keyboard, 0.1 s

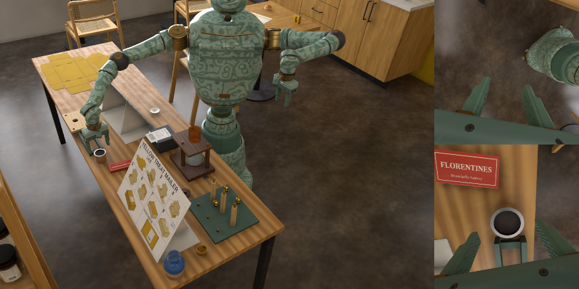R -522 1200 1363, 1 100 0, -74 0 -67, 84. L 338 952 1439, 1 100 0, -60 0 80, 49. Base. Camera 1292, 3 65 76, 100 -4 0

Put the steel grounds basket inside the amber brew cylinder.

R> a1 f5
